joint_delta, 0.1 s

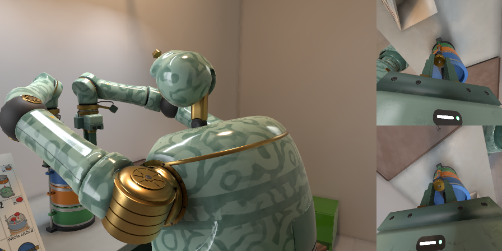R joints 128 16 -95 66 -115 126 115, 593 -102 227, -1 -2 -100, -95 32 0, 24. L joints 129 6 -99 56 -109 121 60, 607 49 223, 1 1 -100, 78 -62 0, 24. Torso joints 201. Base. Camera -214 641 462, 50 -86 -14, -86 -50 1

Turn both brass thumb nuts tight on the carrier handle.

R501501499500503499488491 L501500500500501502499492
